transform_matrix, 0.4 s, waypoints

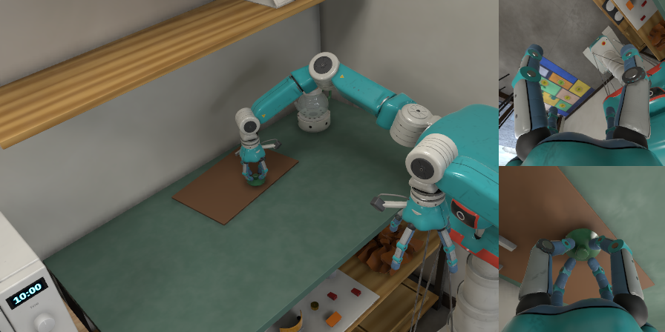R 320 -693 43, -1 -1 -100, 96 27 -1, 32, tips 0 -23 123, 22 0 123, 0 22 123, -22 0 123. L 413 71 343, 0 0 -100, 0 -100 0, 126, tips 0 73 123, 73 0 123, 0 -73 123, -73 0 123. Base. Camera 1034 529 1109, -40 -70 -59, -82 56 -12
right matrix: -0.269 0.963 -0.013 0.320 0.963 0.269 -0.006 -0.693 -0.002 -0.014 -1.000 0.043; gripper: 0.032; thumb: 0.000 -0.023 0.123; index: 0.022 0.000 0.123; middle: 0.000 0.022 0.123; ring: -0.022 0.000 0.123
left matrix: 1.000 0.000 -0.003 0.413 0.000 -1.000 -0.001 0.071 -0.003 0.001 -1.000 0.343; gripper: 0.126; thumb: 0.000 0.073 0.123; index: 0.073 0.000 0.123; middle: 0.000 -0.073 0.123; ring: -0.073 0.000 0.123
base: 0.000 0.000 0.000

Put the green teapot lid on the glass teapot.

right matrix: -0.270 0.963 -0.012 0.321 0.963 0.269 -0.007 -0.693 -0.003 -0.014 -1.000 0.039; gripper: 0.028; thumb: 0.000 -0.018 0.123; index: 0.019 0.000 0.124; middle: 0.000 0.019 0.124; ring: -0.019 0.000 0.124
left matrix: 1.000 0.000 -0.002 0.413 0.000 -1.000 -0.001 0.071 -0.002 0.001 -1.000 0.344
